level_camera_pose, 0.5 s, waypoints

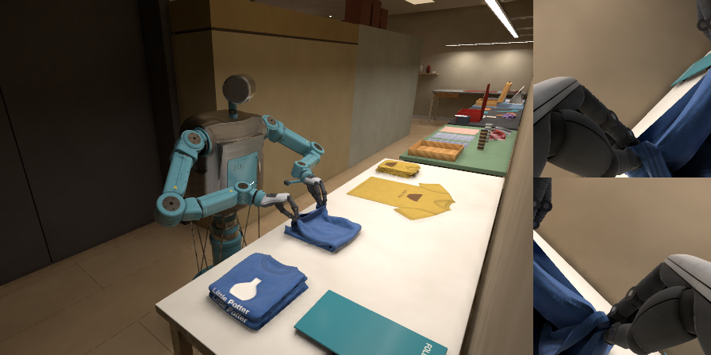R 101 531 1031, 62 75 -21, 71 -66 -24, 0, tips 14 40 125, 22 50 126, 6 45 124. L 219 532 1158, 28 75 -60, -32 66 68, 0, tips 14 -37 124, 22 -48 125, 6 -51 126. Base. Camera 1413, 0 34 94, 100 1 0
R525633508562575479571434476000t500500500i500500500m500500500 L555633539528575440468566568000t500500500i500500500m500500500 B500500500

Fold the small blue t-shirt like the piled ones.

R523643509571565475562424478000t506534483i496476487m499492495 L553643541533566432471576559000t505467484i496521490m499513493
